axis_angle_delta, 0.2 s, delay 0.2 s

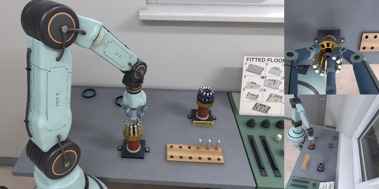R 284 -216 1040, 5 -1 -100, -52 -85 -2, 26, tips 0 -34 147, 13 5 149, -13 5 149. Base. Camera -472 -295 1755, 78 5 -62, 6 -100 -1

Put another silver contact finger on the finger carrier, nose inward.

position: 0.0 -0.1 2.1; rotation: 0.99 -0.10 0.07 0.1; gripper: 3.3; thumb: 0.0 0.1 0.0; index: 0.5 0.3 -0.1; middle: -0.5 0.3 -0.1
base: 0.0 0.0 0.0
